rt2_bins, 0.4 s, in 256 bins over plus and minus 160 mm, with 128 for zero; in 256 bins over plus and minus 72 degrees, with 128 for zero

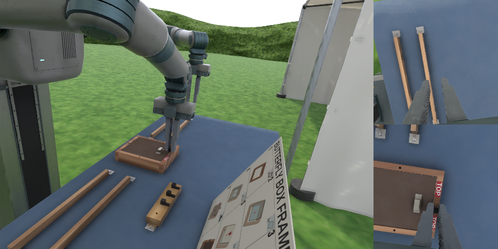R 527 53 63, 0 0 -100, 100 0 0, 10. L 488 383 148, 0 0 -100, 100 0 0, 23. Base. Camera 769 -613 434, -26 89 -37, 94 32 10

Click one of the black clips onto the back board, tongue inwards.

0 128 127 115 128 127 128 255 128 128 128 128 128 128 209 128 128 128
